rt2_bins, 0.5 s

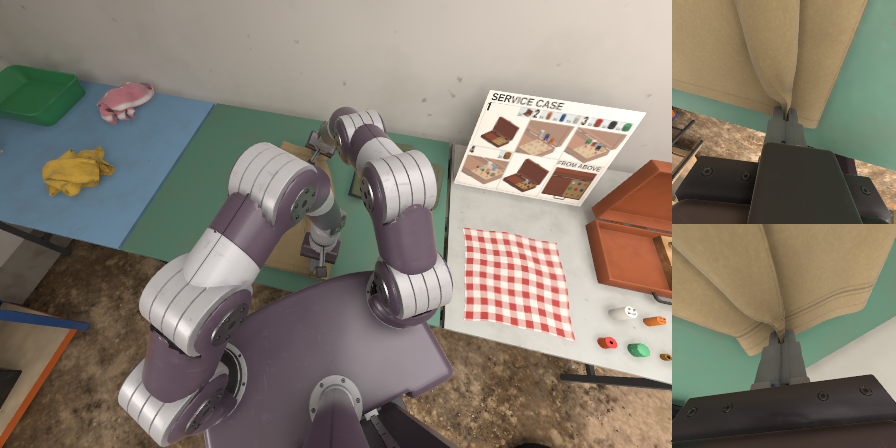R 661 -234 36, 56 4 -83, 53 75 40, 4. L 252 -71 35, -9 25 -96, -58 -80 -16, 4. Base. Camera 1 -27 774, 42 -18 -89, -40 -92 0

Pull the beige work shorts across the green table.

0 122 119 126 106 145 125 174 122 121 125 118 135 128 173 128 128 128
